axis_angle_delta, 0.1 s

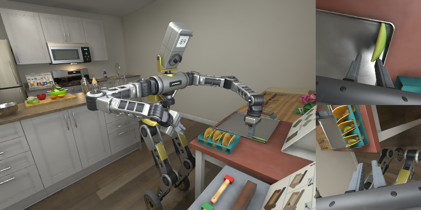R 334 -207 118, 2 74 -67, -2 -67 -74, 17. L 538 172 17, 0 0 -100, -2 -100 0, 30. Base. Camera 785 -723 468, -74 61 -29, 65 76 -6

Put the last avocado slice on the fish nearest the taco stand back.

left position: 0.6 0.4 0.0; rotation: 0.00 0.00 -1.00 5.0
base: 0.0 0.0 0.0
